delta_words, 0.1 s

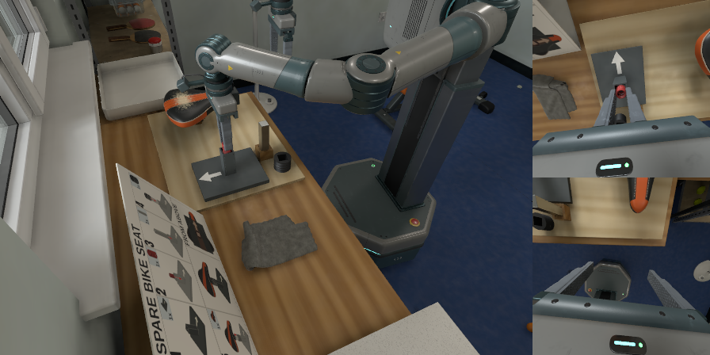R 44 542 1069, 0 100 0, -27 0 96, 128. L -115 605 726, 1 100 0, -38 0 92, 23. Base. Camera 747, 0 72 70, 100 0 0

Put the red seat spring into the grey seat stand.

R right 0 L down 7 away 1 close 23
